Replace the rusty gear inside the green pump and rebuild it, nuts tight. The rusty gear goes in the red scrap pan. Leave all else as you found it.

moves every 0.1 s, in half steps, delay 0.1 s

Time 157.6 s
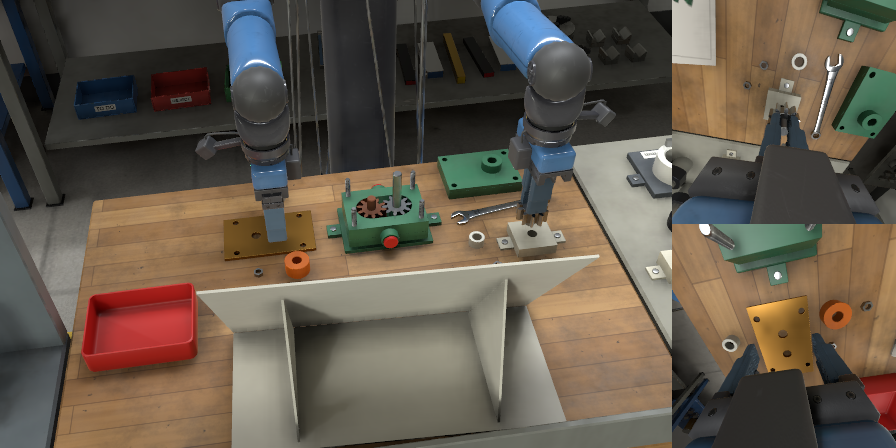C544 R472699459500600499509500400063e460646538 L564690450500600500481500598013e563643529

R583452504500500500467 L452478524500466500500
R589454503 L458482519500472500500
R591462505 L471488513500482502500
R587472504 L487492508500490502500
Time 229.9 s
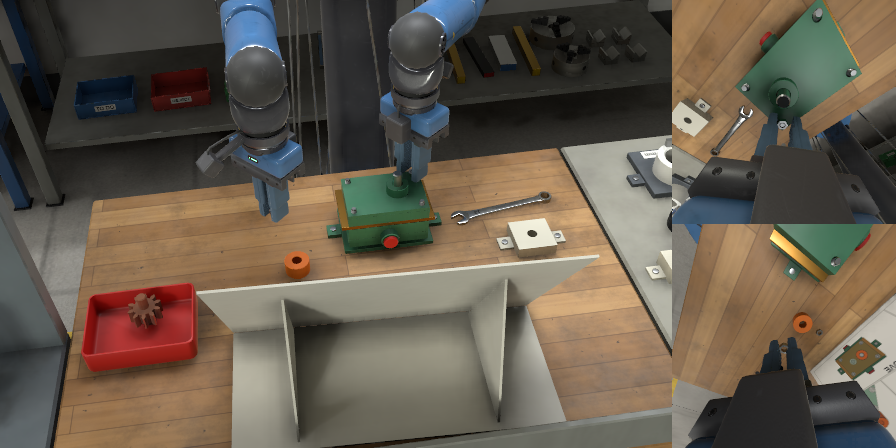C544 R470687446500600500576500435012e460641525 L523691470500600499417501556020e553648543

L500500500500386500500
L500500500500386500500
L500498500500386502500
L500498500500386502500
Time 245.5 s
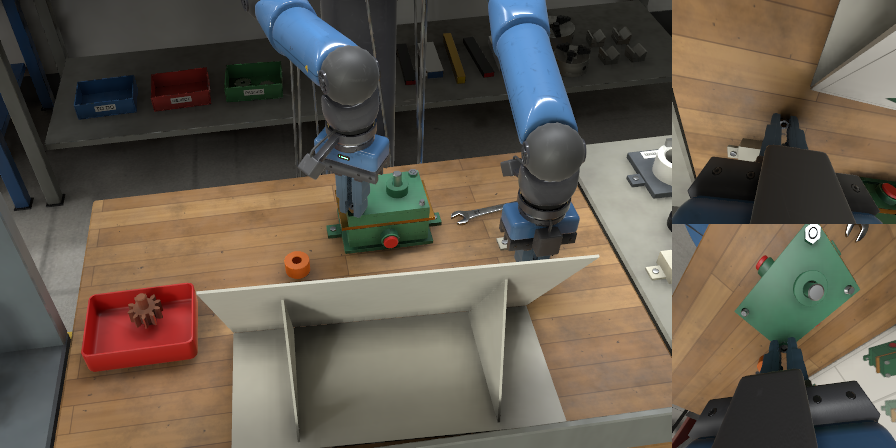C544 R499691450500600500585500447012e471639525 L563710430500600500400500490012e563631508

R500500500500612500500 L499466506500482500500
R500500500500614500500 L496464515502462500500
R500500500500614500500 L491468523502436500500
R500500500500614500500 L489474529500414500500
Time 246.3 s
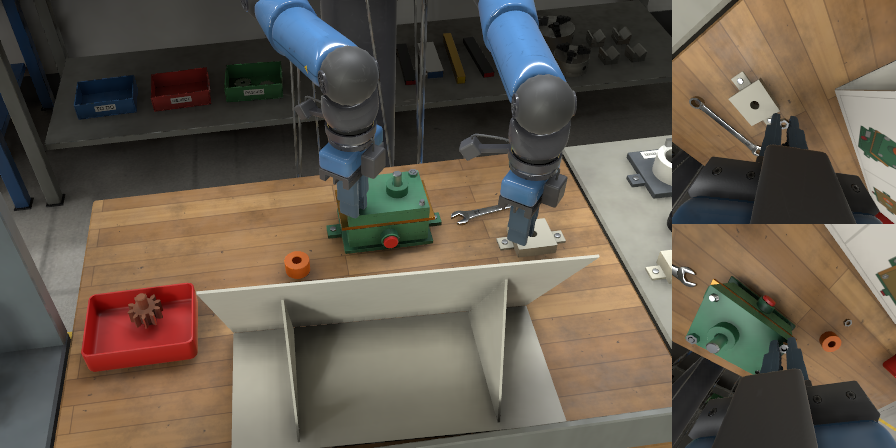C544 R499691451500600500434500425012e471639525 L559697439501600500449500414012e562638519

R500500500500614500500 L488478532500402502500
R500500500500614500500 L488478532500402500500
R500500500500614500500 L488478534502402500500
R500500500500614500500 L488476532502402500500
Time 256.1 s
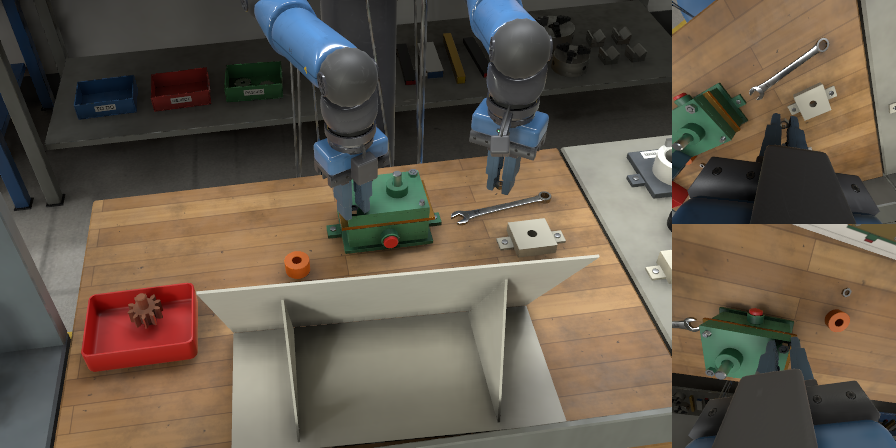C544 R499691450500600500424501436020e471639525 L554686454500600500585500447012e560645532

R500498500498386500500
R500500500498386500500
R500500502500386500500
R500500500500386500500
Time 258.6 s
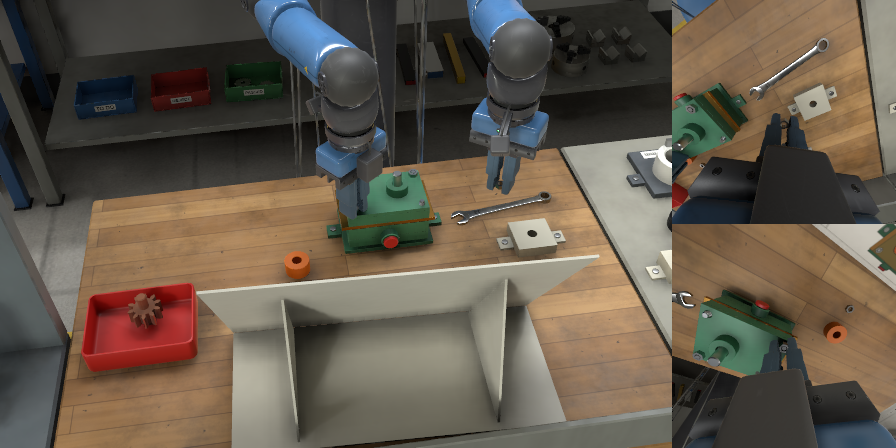C544 R499691451500600500419500441012e471639525 L554686454500600500585500447012e560645532

R500500498500614500500
R500500498500614500500
R500500498500614500500
R500500498500614500500
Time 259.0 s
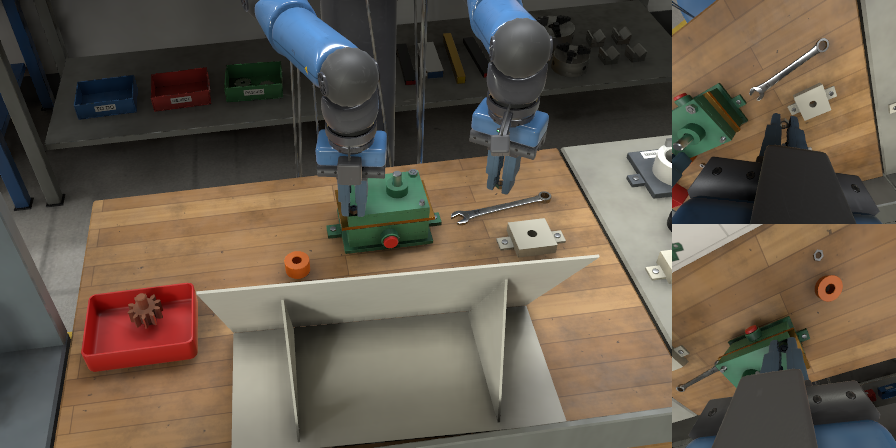C544 R499691451500600500406500534012e471639525 L554686454500600500585500447012e560645532

R498500498500614502500
R498500498500614502500
R498500498498614500500
R498500498498614500500
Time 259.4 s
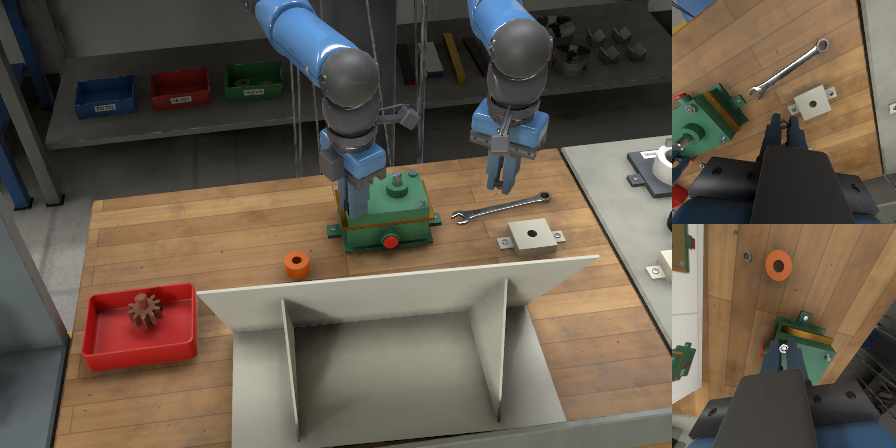C544 R499691451500600501456500590012e471639525 L554686454500600500585500447012e560645532

R498500498500614500500
R498500500500614500500
R498500500500616502500
R498500500500614502500
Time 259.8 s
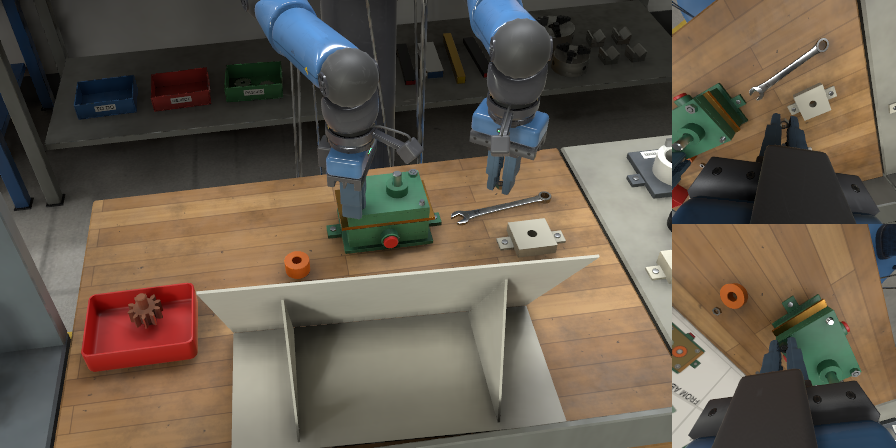C544 R499691450500600500550500587012e471639525 L554686454500600500585500447012e560645532

R498500500500606502510
R498500500500566500508
hold
hold
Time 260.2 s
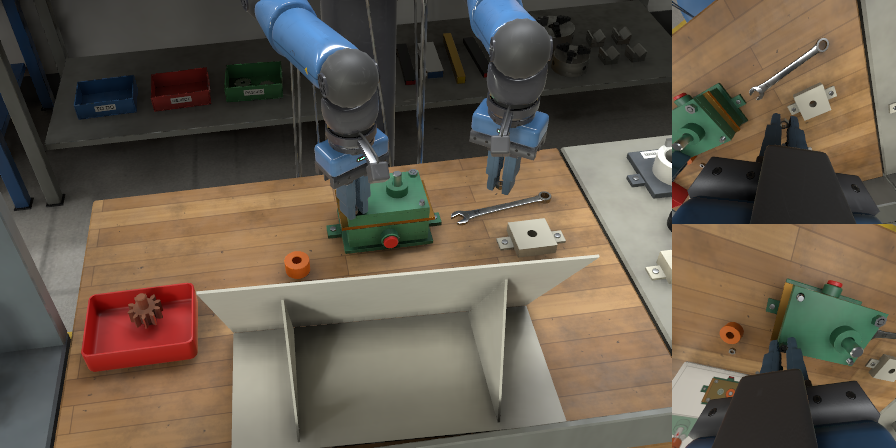C544 R499691450500600500586499551020e471639525 L554686454500600500585500447012e560645532

hold
hold
R500498502500492500500
R500498500500452500500
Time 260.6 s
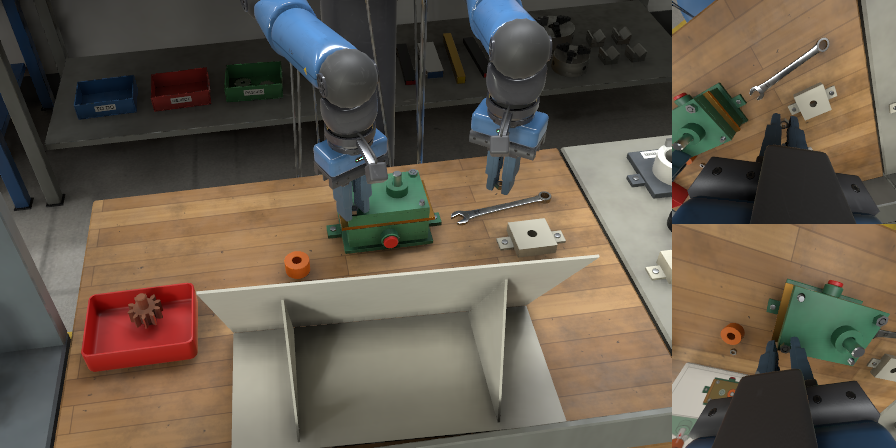C544 R499691450500600500585499552020e471639525 L554686454500600500585500447012e560645532

R500500500500410500500
R500500500498390500500
R500500500498386500500
R500500500500386500500
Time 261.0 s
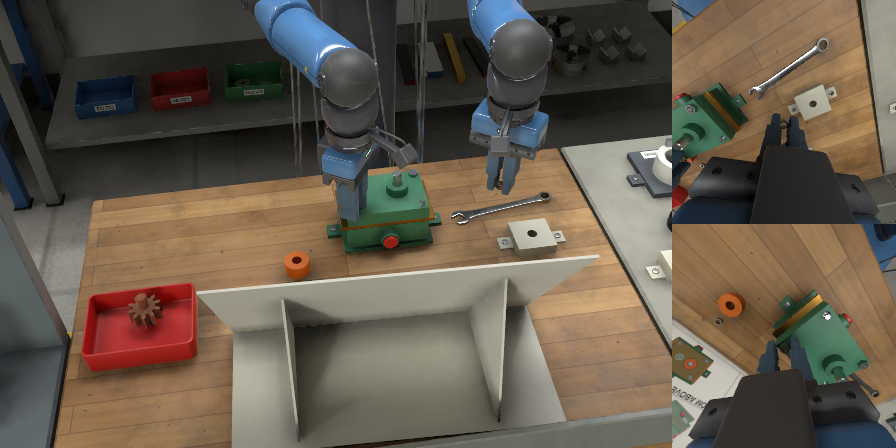C544 R499691450500600500524500597020e471639525 L554686454500600500585500447012e560645532

R500500502500386500500
R500498502500386500500
R500498500500386500500
R500500500500386500500
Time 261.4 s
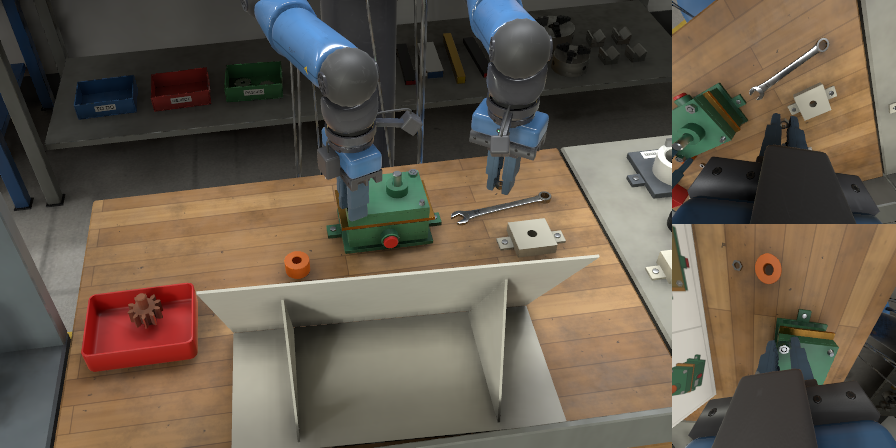C544 R499691450500600500441500581020e471640525 L554686454500600500585500447012e560645532

R500500500500386500500
R500500500500386500500
R500500500500386500500
R500500500500386502500
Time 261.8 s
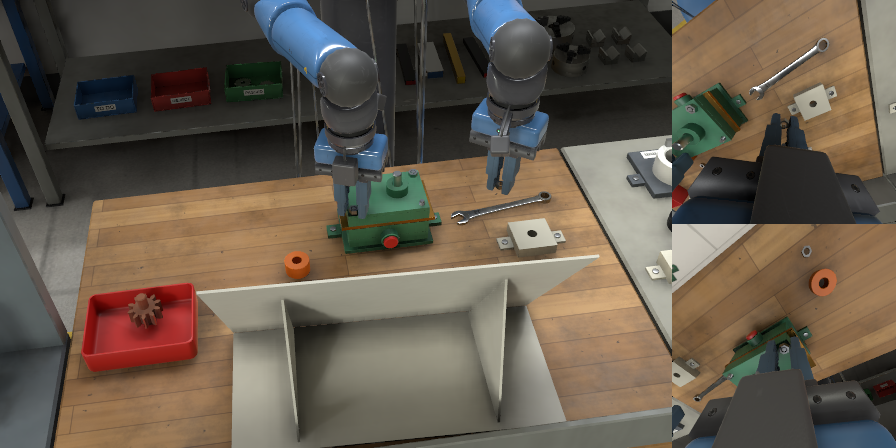C544 R499692450500600500400500506020e471639525 L554686454500600500585500447012e560645532

R500498500500386500500
R500498502500386500500
R500500502500386500500
R500500500500386500500
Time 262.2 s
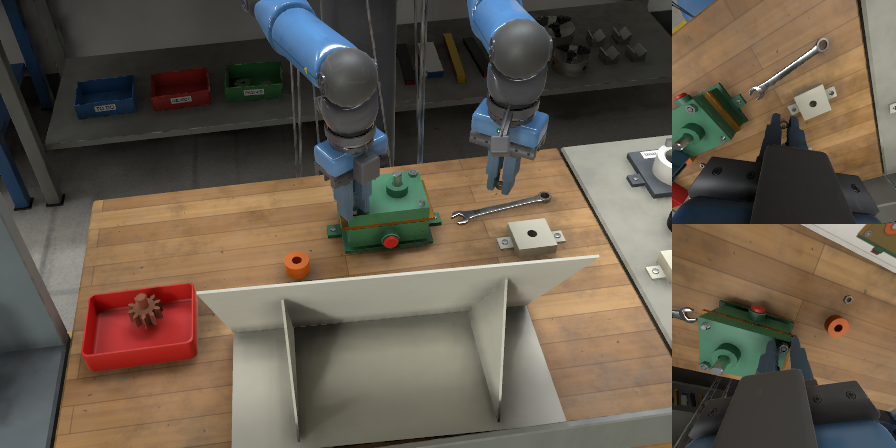C544 R499691451500600500431500428020e471639525 L554686454500600500585500447012e560645532

R500498500500386500500
R500498500500386500500
R500500500500386500500
R500500500500386500500
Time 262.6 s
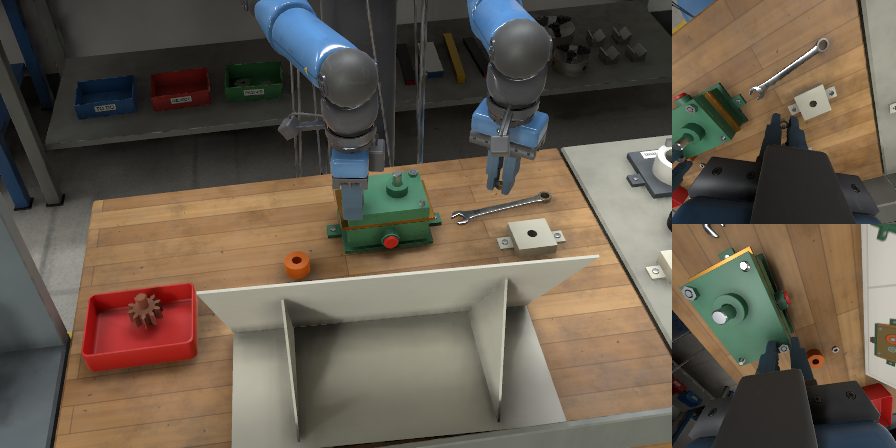C544 R499691450500600500511500401020e471639525 L554686454500600500585500447012e560645532

R500500500500386500500
R500498502500386500500
R500498502500394500480
R500500500500434500500
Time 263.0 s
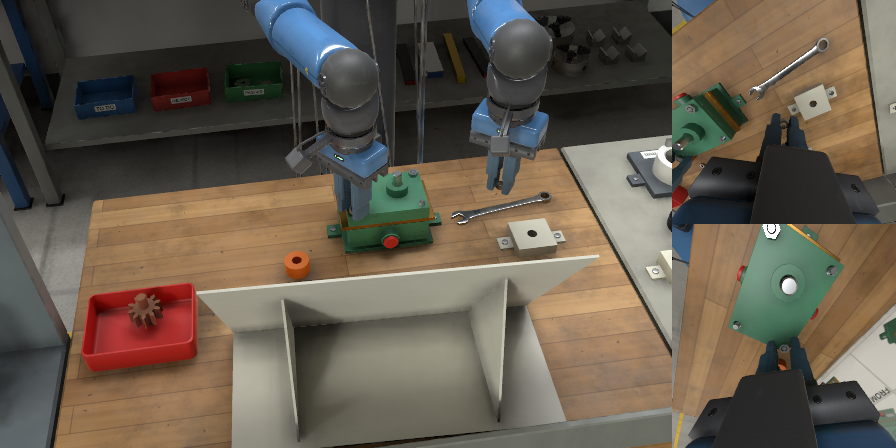C544 R499691451500600501576500435020e471639525 L554686454500600500585500447012e560645532

R500500500
hold
hold
hold
hold
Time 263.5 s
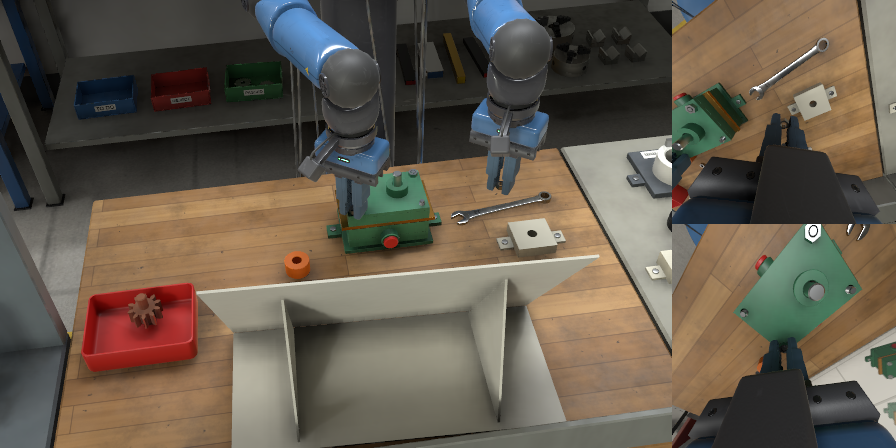C544 R499691450500600501587501451012e471639525 L554686454500600500585500447012e560645532

hold
R500500500498548500500
R500500500498596500500
R500500500500612500500
R500500500500612500500
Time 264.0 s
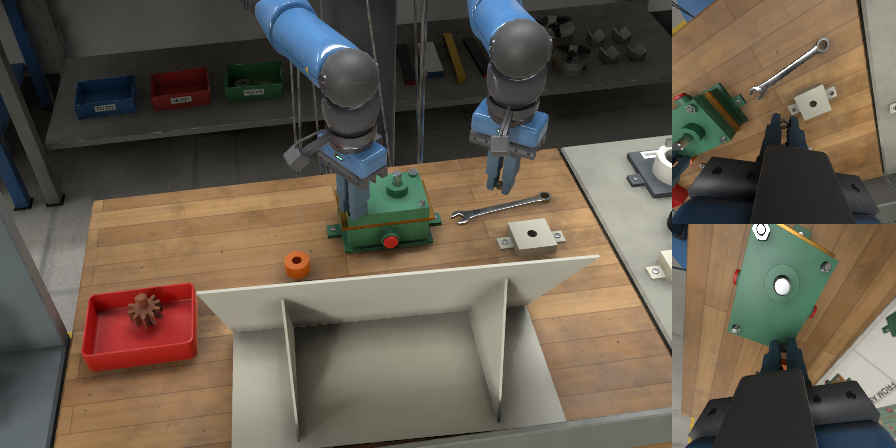C544 R499692450500600500546500411012e471639525 L554686454500600500585500447012e560645532

R500500500500612500500
R500500500500614500500
R500500500500614500500
R500500500500614500500
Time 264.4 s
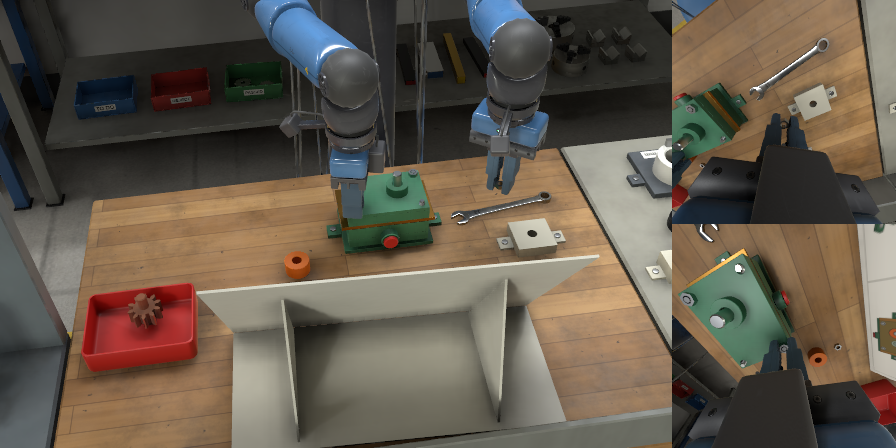C544 R499692451500600500462500407012e471639525 L554686454500600500585500447012e560645532

R500500500500614500500
R500500500500614500500
R500500498500612500500
R500500498500612500500
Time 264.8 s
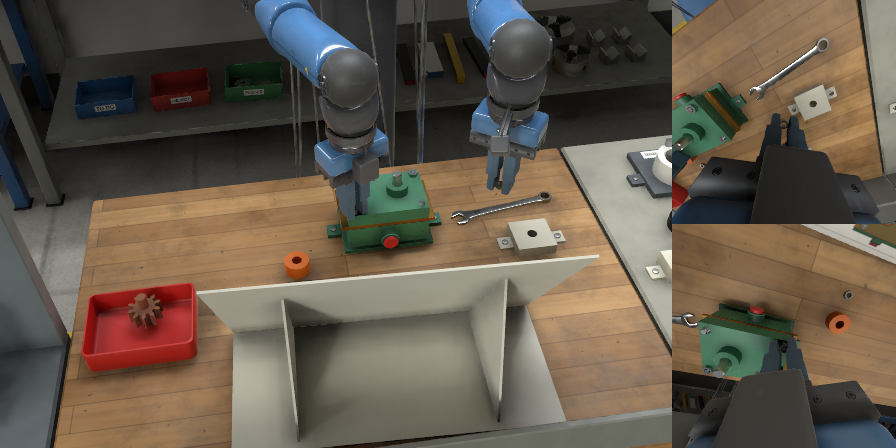C544 R499692451500600500409500459012e471639525 L554686454500600500585500447012e560645532

R500500498498614500500
R500500498498614500500
R500500498500614500500
R500500498500614500500
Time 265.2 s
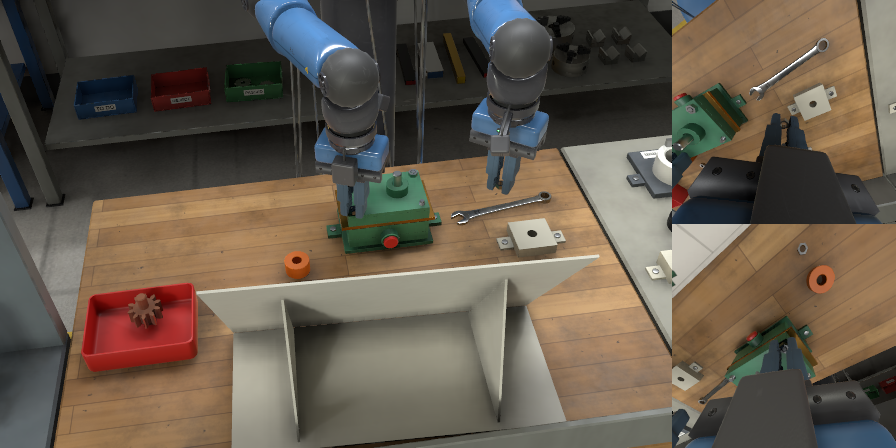C544 R499692451500600500415500552012e471639525 L554686454500600500585500447012e560645532

R498500498500614500500
R498500498500614500500
R498500498500614500500
R498500500500614502500
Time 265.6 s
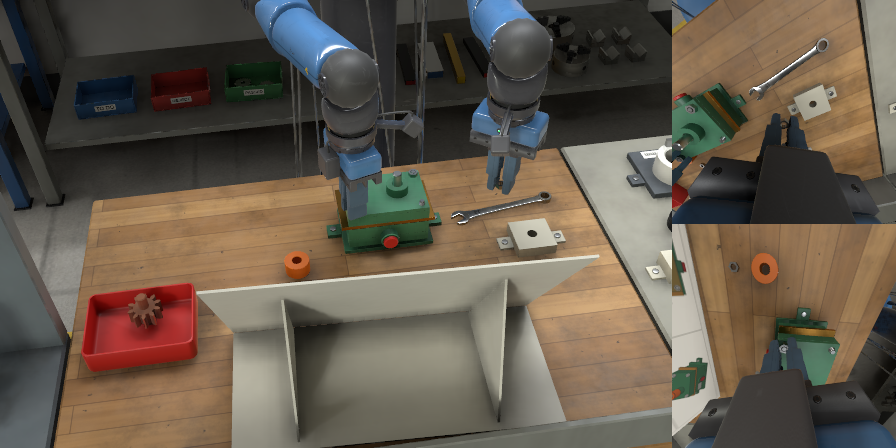C544 R499692451501600500485500599012e471639525 L554686454500600500585500447012e560645532

R498500500500612502500
R498500500500606502500
R498500500498566500500
R498500500498524500500
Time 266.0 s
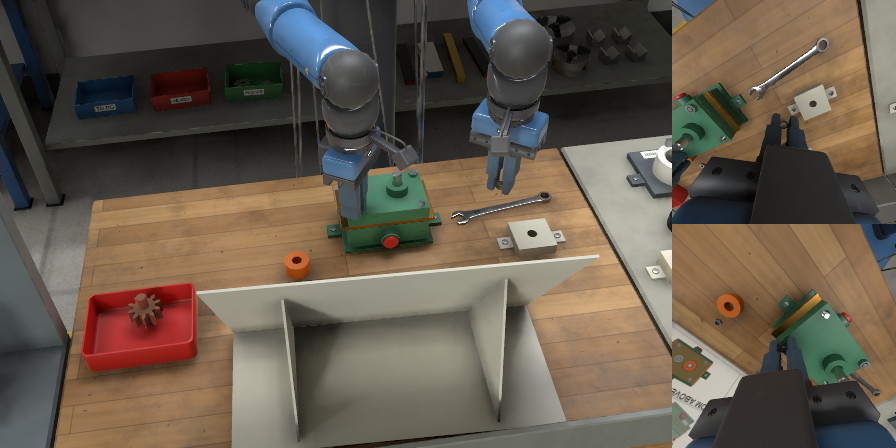C544 R499692451500600500552500585013e471639525 L554686454500600500585500447012e560645532

hold
hold
R498500500500502500510
hold
hold
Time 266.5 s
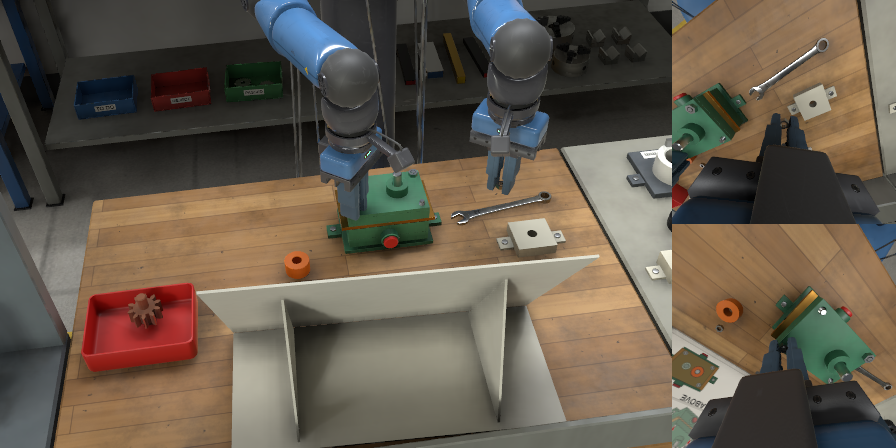C544 R499692451500600500554500584013e471640525 L554686454500600500585500447012e560645532

hold
R500498500
R502488500
R502476500500498500500
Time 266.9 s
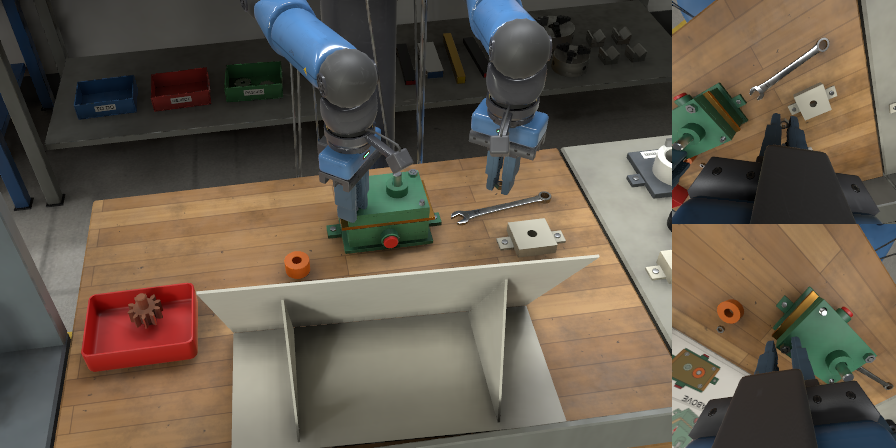C544 R499691450500600500555500584023e471640525 L554686454500600500585500447012e560645532

R498470498500490502500
R493472493500476500500
R484488482500452500500 L492498499
R477506473500430500500 L478498499
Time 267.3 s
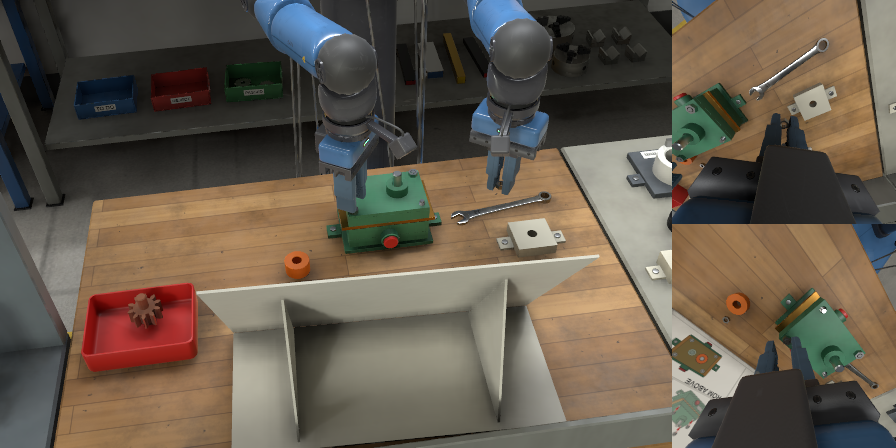C544 R498686449500600500542500591023e471639524 L554686454500600500585500447012e560645532

R472516467502416500500 L460498499
R470522467500408500500 L441496497
R470526465500406500500 L423496495
R470530465500406500500 L413496496
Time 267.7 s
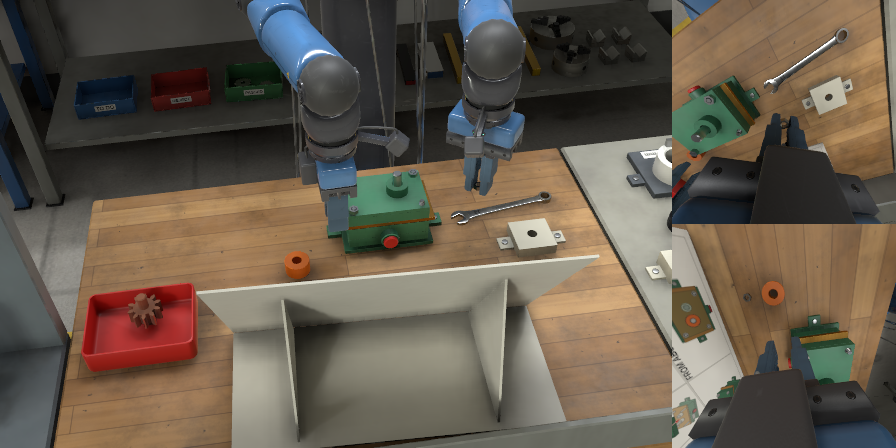C544 R492690442500600500479500598023e469636519 L544686454501600500585499447012e558644531

R470528465498406500500 L419494496500500502500
R470530467498406500500 L433494496
R470532465500404500500 L453496497
R472532465500406500500 L472498499
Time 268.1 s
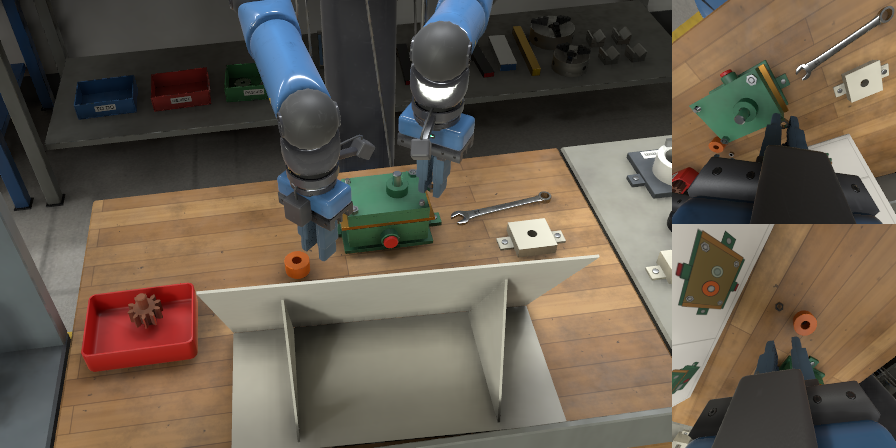C544 R485697435500600500419500559023e468633513 L527685453500600500585500447012e551642528

R472528469500414500500
R477524473498424500500 L498500500
R483518480498444500500
R491510489500466500500
